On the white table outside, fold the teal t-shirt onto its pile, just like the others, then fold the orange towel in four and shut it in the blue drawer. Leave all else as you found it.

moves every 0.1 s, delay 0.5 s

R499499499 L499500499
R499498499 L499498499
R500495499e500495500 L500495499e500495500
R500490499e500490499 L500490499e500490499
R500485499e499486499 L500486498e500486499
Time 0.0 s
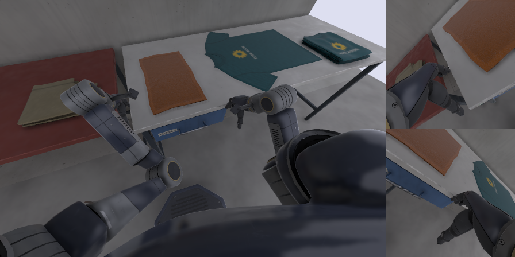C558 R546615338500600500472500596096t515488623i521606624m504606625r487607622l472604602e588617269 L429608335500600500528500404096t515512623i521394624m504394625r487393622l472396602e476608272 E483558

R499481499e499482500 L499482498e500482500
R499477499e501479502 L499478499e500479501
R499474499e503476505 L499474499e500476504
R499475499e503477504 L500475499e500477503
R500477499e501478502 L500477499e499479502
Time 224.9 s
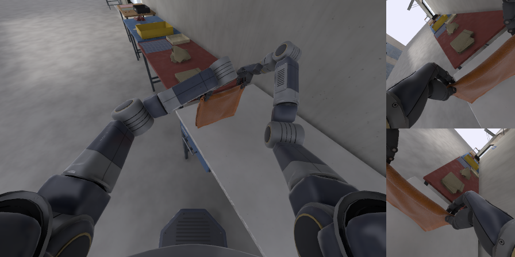C552 R563598398495600508444491582002t515538624i522555626m505556625r488550622l473552609e572585307 L514598373497600508534509406003t516461624i522444626m503443626r487451621l473449609e455570314 E500552

hold
hold
hold
hold
hold
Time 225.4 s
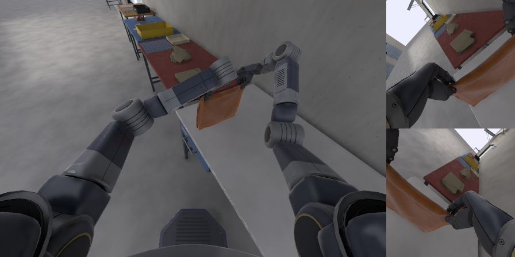C552 R563598398495600508444491582002t515538624i522555626m505556625r488550622l473552609e572585307 L514598373497600508534509406003t516461624i522444626m503443626r487451621l473449609e455570314 E500552

hold
hold
hold
hold
hold
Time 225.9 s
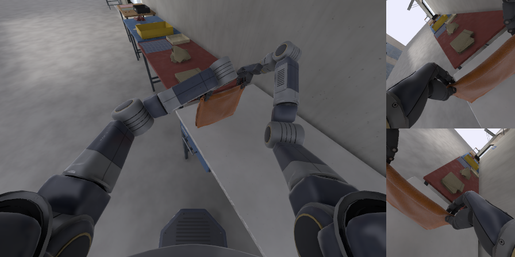C552 R563598398495600508444491582002t515538624i522555626m505556625r488550622l473552609e572585307 L514598373497600508534509406003t516461624i522444626m503443626r487451621l473449609e455570314 E500552

hold
hold
hold
hold
hold
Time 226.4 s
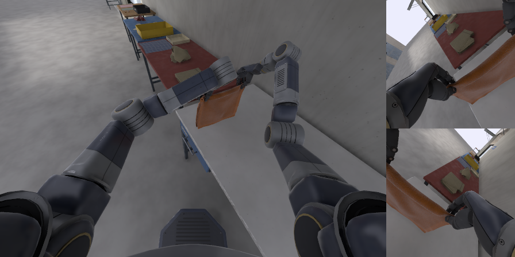C552 R563598398495600508444491582002t515538624i522555626m505556625r488550622l473552609e572585307 L514598373497600508534509406003t516461624i522444626m503443626r487451621l473449609e455570314 E500552

hold
R496504505 L496505505501500500500
R493509510501500501500 L493510510
R491512512 L491513512501500500500
R492512512502500501500 L491513513502500500500
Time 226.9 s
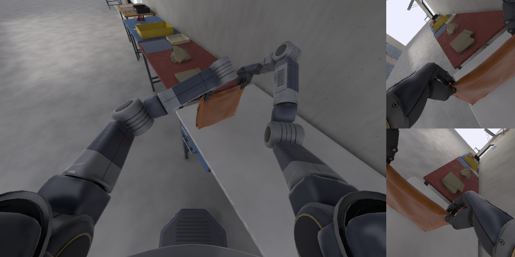C552 R563598398495600508444491582002t515538624i522555626m505556625r488550622l473552609e572585307 L514598373497600508534509406003t516461624i522444626m503443626r487451621l473449609e455570314 E500552

R492511512 L491512512502500501500
R492511511502500501500 L492511511502500501500
R492511511 L492511511502500500500
R494511509502500500500 L493511510
R499508498 L499509498501500500500
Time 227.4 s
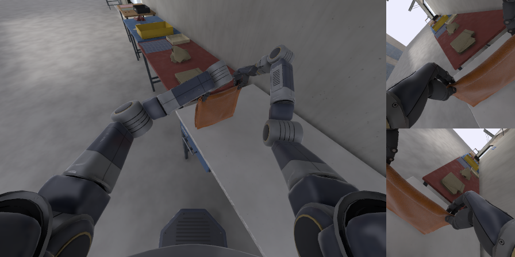C552 R561603403494599508444490582002t515538624i522555626m505556625r488550622l473552609e571584308 L512603378496599510534511407003t516461624i522444626m503443626r487451621l473449609e454572314 E500552

R506507484 L506507485
R510506477 L510506479
R511505477 L511505477
R512506475500500501500 L512506475500501500500e503506498
R513507473e510523483 L513507473501502500500e502505498
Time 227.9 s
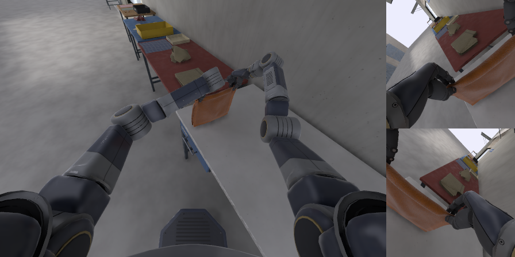C552 R558609409493599511444486582002t515538624i522555626m505556625r488550622l473552609e568581310 L508609384495599513534513407003t516461624i522444626m503443626r487450621l473449609e452575313 E500552

R514507472501500501500 L513507472501503501500
R514506472 L514506471501503501500
R514506471 L514506471501503500500
R513506472500500500500 L513506472500503500500
R513506472501500501500 L513507472500503500500
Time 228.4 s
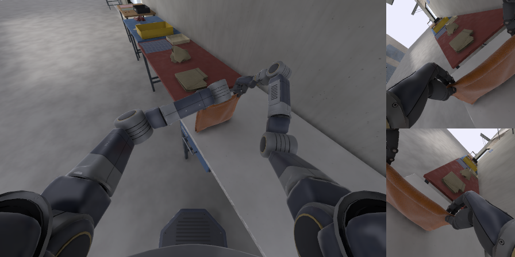C552 R564613398492599512445485582002t515538624i522555626m505556625r488550622l473552609e571595303 L515613373495599514533515407003t516461624i522444626m503443626r487450621l473449609e453579313 E500552

R513507473 L513508473501503500500e508505497
R511511477501500501500 L511511476501502501500e508505497
R509515481 L509514481501501501500e508507496
R508516483501500501500 L507517483501500500500e508509495
R507516483 L507517483502500500500
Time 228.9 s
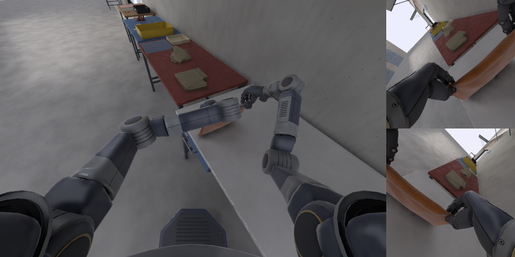C552 R572617383491599514445483582002t515539624i522555626m505556625r488550622l473552609e575607292 L523617358495599516527517405003t516461624i522444627m503443626r487451621l473449609e455584311 E500552

R507516483501500500500 L508517483
R508516483501500501500 L508517483501500500500
R508517483501500501500 L508516483502500500500
R508517483501500501500 L507517483502500501500
R507516485 L506517484
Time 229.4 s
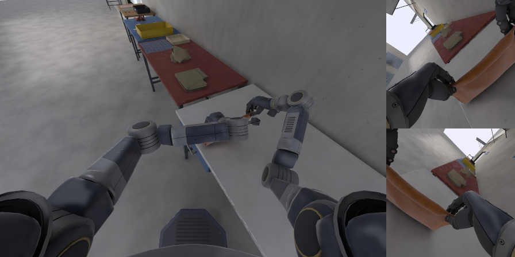C552 R578625372489598517445480581002t515539624i522555626m505556625r488550622l473552609e575616283 L528625347495598519525519405003t516461624i522443627m503443626r487451621l473449609e459588309 E500552

R506516486501500501500 L506516486501500500500
R505516487 L505516487e507505495
R505516487501500500500 L505517487501500500500
R506516487 L505516488501500500500
R506516487501500500500 L506517487501500500500
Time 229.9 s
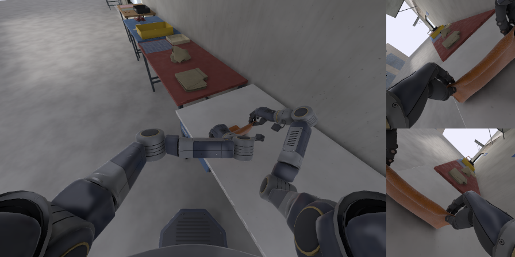C552 R582635363487597518446478581002t515539624i522555626m505556625r488550622l473552609e573622274 L533635338494597522525523406003t516461624i522443627m503443626r487451621l473449609e464593305 E500552

R506516487 L506517487501500500500
R505517487501500501500 L505516487501500500500
R505517487 L505516487501500500500
R506517487t506540477 L505517487501500500500
R506516487501500500500 L506517487501500500500
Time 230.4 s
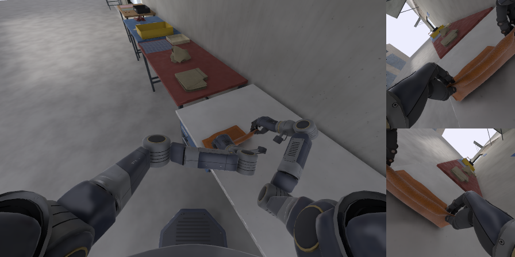C552 R586644356487597520446476581002t515539624i522555626m505556625r488550622l473552609e570626267 L537644331494597524525524406003t516461624i522443627m503443626r487451621l473449609e468597301 E500552

R505516487 L506516487e510503492
R506516487501500501500 L505516487501500500500e510503492
R505515488 L504515488e509504492
R502509493 L503509492
R500502497
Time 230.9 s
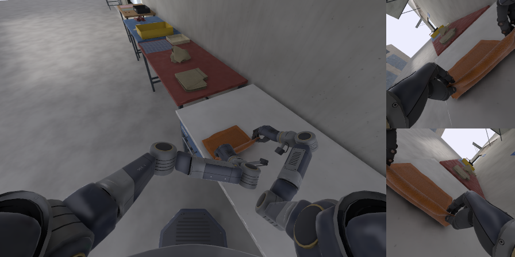C552 R589654349486597522446474580002t515539624i522555626m505556625r488550622l473552609e568628262 L540654325493596525525526407003t516461624i522443627m503443626r487451621l473449609e473602296 E500552

hold
hold
R500499498 L499499498500501500500t505460477
Rt504527487i498487494m500497498r499507501l498506502 L500499497t503473487i498515493m502503497r499493502l498493502
R501499497t501496499i499510500m499515501r499519502l497520503 L500499497501502500500t499504499i499491499m501486500r499480502l497478503
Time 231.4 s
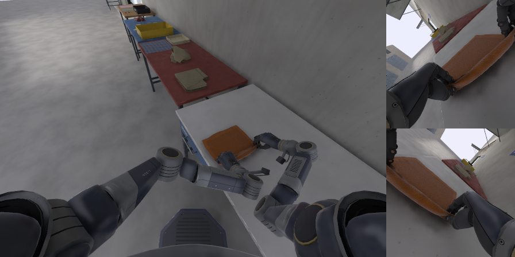C552 R592661345484596523446472580002t515539624i522555626m505556625r488550622l473552609e566630258 L543661320493596527525528407003t516461624i522443627m503443626r487451621l473449609e477604292 E500552

R501498497t500470501i500525500m499527501r500529501l498530502 L501499497t499530501i499478500m501477500r499470501l499468501
R500498497t500465500i500530499m500523500r501529499l501524500 L500499497500502500500t499536501i499473499m500473500r500471499
R500498497i500523499m500518499l503516498 L500499496t500530500i499477499m500482500r501482498l500484498
R500498497t500489499i500510499m500508499l503509498 L500498496t500512499i500489499m500492499r501491498l502492498
R500497496t500498500i500502500r500503499l501506498 L501497497499500500500t500502499i500497499l502495499
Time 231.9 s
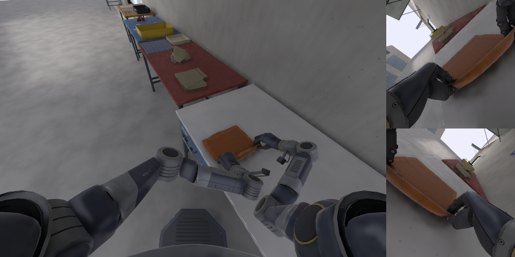C552 R592661344485596523446472580003t515539624i521557626m505558625r487554622l472555610e566630258 L543661319493596527524528407004t516460624i522442627m504441626r487447623l472445610e477604292 E500552

R501496496499500499500t500501500 L501497497
R501496497 L501497497t500499500i500501500
R500496497 L501497497
R500495497499500499500 L500495497499500499500
R499487499498501498500 L498486501497500499500
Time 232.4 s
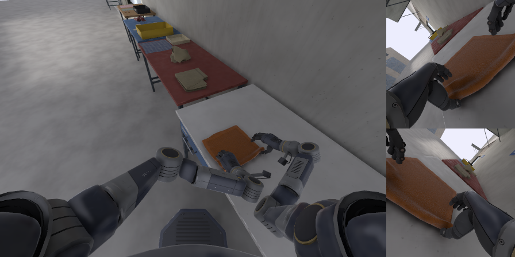C552 R593661343485596523446472580067t515505624i521588625m504587625r488587622l473587610e566630257 L544661318494596527522528406067t515495624i521412625m504413625r487414621l471412610e477604292 E500552

R497477502496501498500 L496477505495500499500
R496474504495501497500 L495474506494500499500
R496474504495502497500 L495475506495500499500e492490512
R496474503496502497500 L496474507495500498500e493489512
R497474503496501497500 L496474506494500499500e494490510
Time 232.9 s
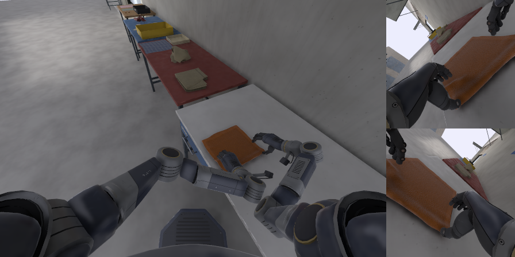C552 R594659341486597521446475580066t515507624i521587625m504587625r488588621l472590609e566630257 L545659316494597525522526406065t515494624i521413625m504413625r487413621l473411609e478603292 E500552

R497473503495501497500 L495474506494500499500e495490509
R497475503495502497500 L496476506495500499500
R497485502 L497485503
L498495500
hold
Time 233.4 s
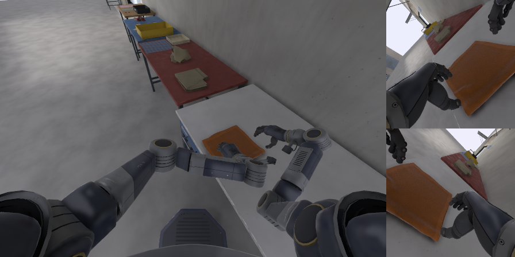C552 R593645343492599513448485584066t515507624i521587625m504587625r488588621l472590609e569628261 L543645320497599515522515404065t515494624i521413625m504413625r487413621l473410609e474599298 E500552

hold
hold
hold
L499500499
hold
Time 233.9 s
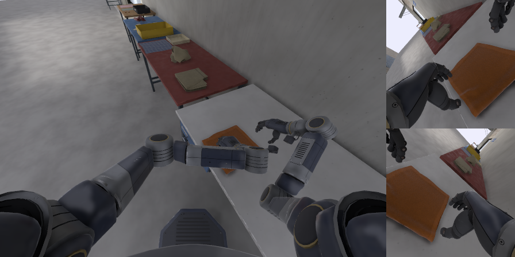C552 R592637344496600508449491585066t515507624i521587625m504587625r488588621l472590609e572626266 L542637322497600509522509403065t515494624i521413625m504413625r487413621l473410609e472595301 E500552

L500500499
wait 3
B499504496
B497510489
R498498498 B495517481
L496498498500500499500 B493524474
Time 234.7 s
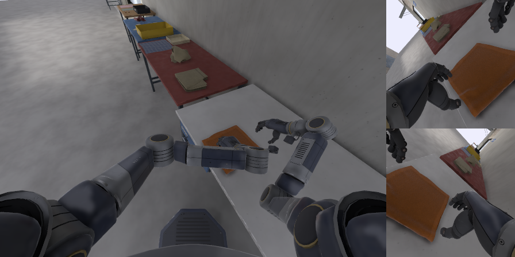C552 R592637344495600508449491585066t515507624i521587625m504587625r488588621l472590609e572626266 L542637322497600509522509403065t515494624i521413625m504413625r487413621l473410609e472595301 E500552

B491532467
B490538460
B489543453
B488548447
B486554442
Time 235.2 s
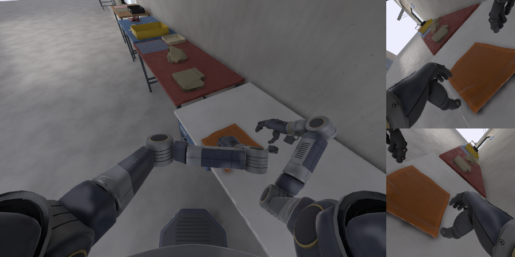C552 R591637344495600508449491585066t515507624i521587625m504587625r488588621l472590609e572626267 L541637322497600509522509403065t515494624i521413625m504413625r487413621l473410609e471595301 E500552

B486558438
B485561435
B485564432
L499500500 B484566429
B484567427
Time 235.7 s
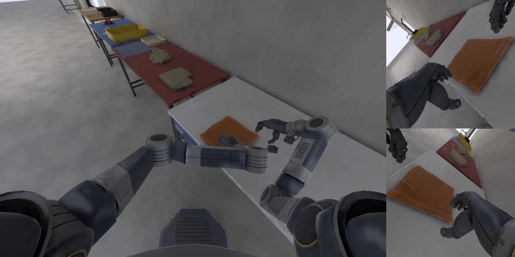C552 R592637344495600508449491585066t515507624i521587625m504587625r488588621l472590609e573626269 L541637322498600509522509403065t515494624i521413625m504413625r487413621l473410609e472596302 E500552

B484568427
B485568427
B485567428
B485565430
B485563433
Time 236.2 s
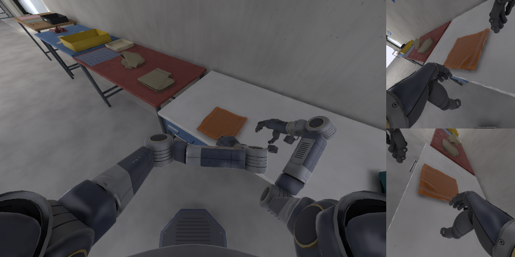C552 R592637344495600508449491585066t515507624i521587625m504587625r488588621l472590609e574626270 L542637322498600509522509403065t515494624i521413625m504413625r487413621l473410609e472596302 E500552

B485559437
B486555441
B487550445
B489546451
B490540457
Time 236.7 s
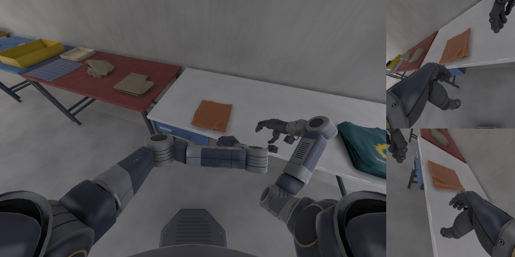C552 R592637345495600508449491585066t515507624i521587625m504587625r488588621l472590609e575626269 L542637322498600509522509403065t515494624i521413625m504413625r487413621l473410609e473596302 E500552

B491534464
B492527471
B494520478
B496513485
B498506493
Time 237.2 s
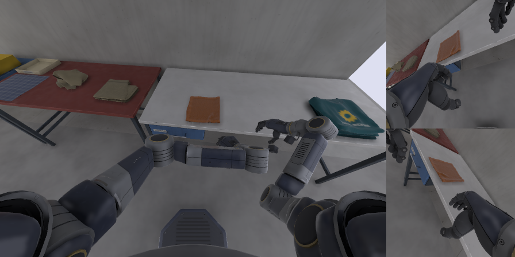C552 R592637345495600508449491585066t515507624i521587625m504587625r488588621l472590609e574626268 L542637322498600509522509403065t515494624i521413625m504413625r487413621l473410609e473596302 E500552

hold
hold
R500500499 L500500499
R498503498e500505500 L498504498e500505500
R498510498e500512500 L498511498e500512500
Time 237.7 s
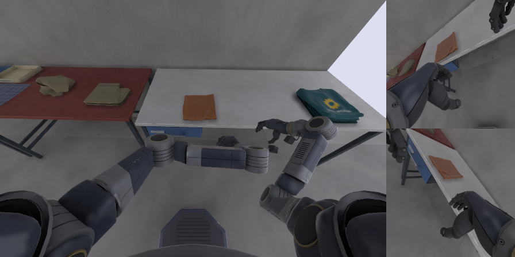C552 R592637344496600508449491585066t515507624i521587625m504587625r488588621l472590609e573626267 L542637322498600509522509403065t515494624i521413625m504413625r487413621l473410609e472596302 E500552

R498517499e500518501 L498518499e500518500
R499523500e499521500 L499523500e500522499
R500525499e499521499 L499524500e500523499
R500521499e500520499 L500521499e500520500
R499518499e501519500 L499518498e500519500
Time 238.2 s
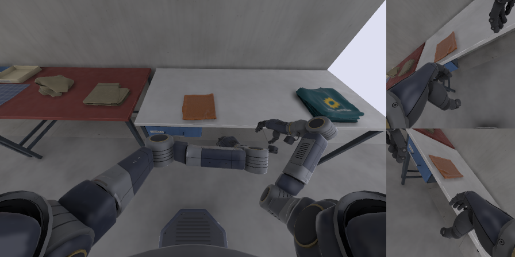C552 R592637344495600508449491585066t515507624i521587625m504587625r488588621l472590609e572625266 L542637322498600509522509403065t515494624i521413625m504413625r487413621l473410609e471595301 E500552

R499517499e500519501 L499518498e500519500
R499519499e500519501 L499519499e500520500
R499518499e501520501 L499519500e500519500
R499519499e501520501 L499519499e500520500
R499519499e500520501 L499519499e500520500
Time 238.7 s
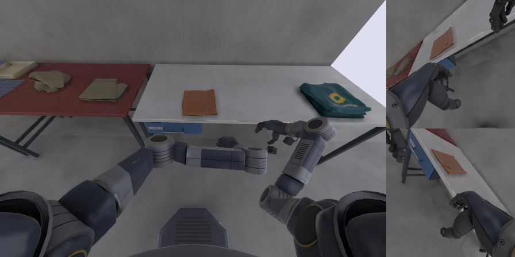C552 R592639344495600508449491585066t515507624i521587625m504587625r488588621l472590609e572626265 L542639322498600509522509403065t515494624i521413625m504413625r487413621l473410609e471596301 E500552

R499517499e501519501 L499517499e500519501
R499512499e502518503 L499512499e501516502
R499505499e502510503 L499505499e501509501
hold
hold
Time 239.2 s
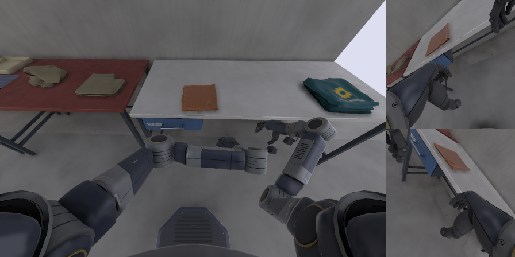C552 R592638344495600508449491585066t515507624i521587625m504587625r488588621l472590609e572625265 L542639322498600509522509403065t515494624i521413625m504413625r487413621l473410609e471595301 E500552

L499501499
hold
L498500500t500497500i500503500m500502500r500503500l500502500
R492495500500501500500 L486501503502501500500t500489500i500511500m500511500r500511500l500510500
R484490501500503500500 L469503507505503500500t500488500i500512500m500512500r500512500l500512500
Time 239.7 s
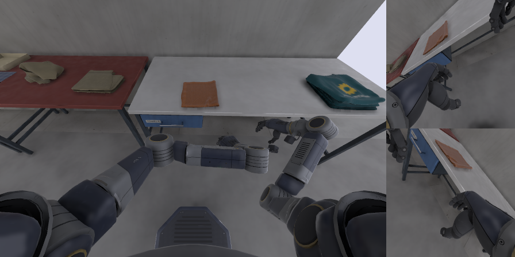C552 R592636344495600508449491585066t515507624i521587625m504587625r488588621l472590609e572626266 L542636322498600509522509403065t515494624i521413625m504413625r487413621l473410609e472596301 E500552

R479487501500504500500 L460504510506504500500t500497500i500501500m500501500r500505500l500505500e458508506
R478486501500504500500 L459504510505504501500t501486498i500507499m500503499r500504500l500504500e457506505
R479487501500504500500 L460504509505504501500t500497500i500503500m500503500l500502500e457505502
R480487500500504500500 L461504509506504501500e456504499
R480487501500504500500 L460504509506504501500t500495500i500504500e455502496
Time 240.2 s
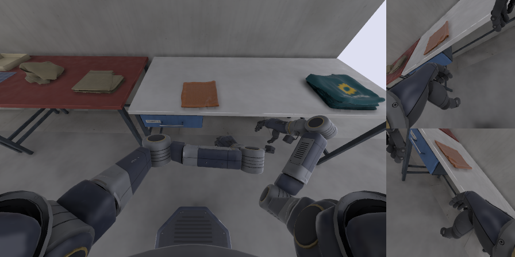C552 R590635344495600508450491586066t515507624i521587625m504587625r488588621l472590609e571626266 L537637323498599511521511403053t515487624i521420625m504420625r487420621l473418610e469596302 E500552

R480487501500504500500 L460505509505504501500t500501500i501500500m500501500e454500494
R480487501500504500500 L460504510505504501500i500499500e454497493
R479487501500504500500 L460504510506504500500e454494491
R479487501500504500500 L460504510506504500500e455491488
R480487500500504500500 L460504510506504501500e457488486
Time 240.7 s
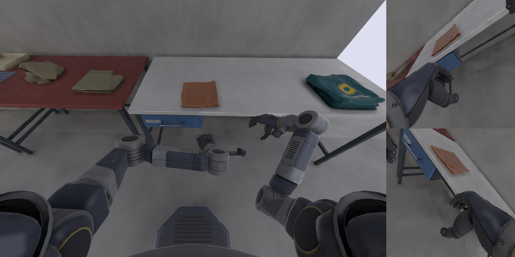C552 R579628345496600508457491590066t515507624i521587625m504587625r488588621l472590609e568627266 L516640330498598522513522403039t515479624i521426625m504425625r487426621l473423609e445600303 E500552

R480487500501504500500 L461504510506504501500e458485485
R480487501501504500500 L461504510505503501500e460484483
R480487502500504500500 L460504510505503501500e462482481
R481487501500504500500 L461505509506504500500e465481480
R484490501500504500500 L473506510509503500500
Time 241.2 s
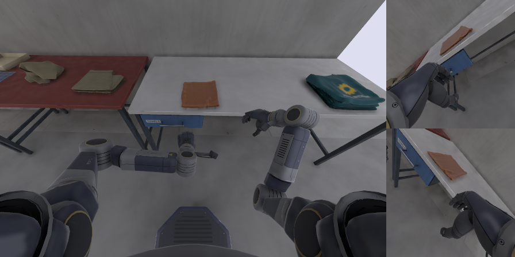C552 R568621346497600508464491593066t515507624i521587625m504587625r488588621l472590609e566627268 L494642336500595533505533406039t515480624i521426625m504426625r487426621l473423609e419598299 E500552

R488494501499503500500 L487508511513501500500
R491496501499502500500 L495509511514500500500
R492496501499502500500 L497509511515499500500
R491496501500502500500 L496509511515499500500
R490496501500502500500 L496510511515500499500e509512499
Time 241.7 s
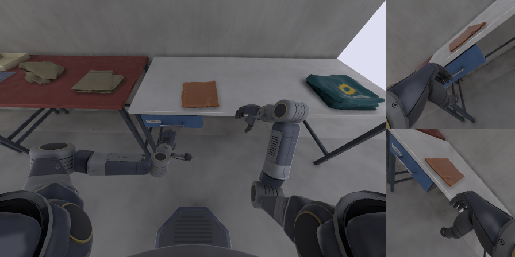C552 R558615348498600509472491596066t515507624i521587625m504587625r488588621l472590609e565625271 L473645342501590543498543410039t515480624i521426625m504426625r487426621l473423609e398588289 E500552

R491496501499502500500 L495509512516500499500e511512501
R491496502499502500500 L496510512515500500500
R491496502499502500500 L496510512515500500500
R491495501500502499500 L496509512515500500500
R491495501500502499500 L496509512515500499500e517519497
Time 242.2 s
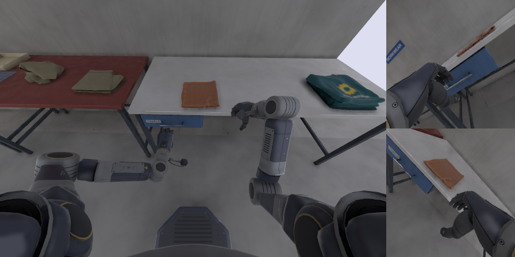C552 R552612349498600507476492597066t515507624i521587625m504587625r488588621l472590609e563624274 L470649350502575566498566425039t515480624i521426625m504426625r487426621l473423609e398595284 E500552

R491496501499503500500 L496509511515500499500e518522492
R494498500 L497507507510500500500e513516493
hold
R500499499
hold
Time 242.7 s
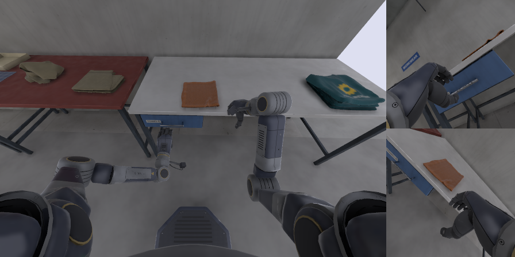C552 R547610350500600506480494598066t515507624i521587625m504587625r488588621l472590609e562623277 L467654358502552585499585448039t515480624i521426625m504426625r487426621l473423609e405602284 E500552

hold
L500502507
L501506516
L502508520
L502508520
L502508520
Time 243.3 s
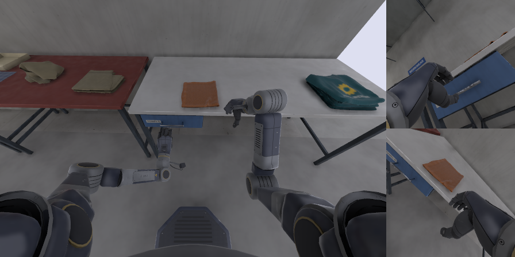C552 R545609350499600505482495598066t515507624i521587625m504587625r488588621l472590609e561622279 L466656361503542591499591458039t515480624i521426625m504426625r487426621l473423609e410609282 E500552

L502508519
L501506516
L501504513
L500502512
L500502512
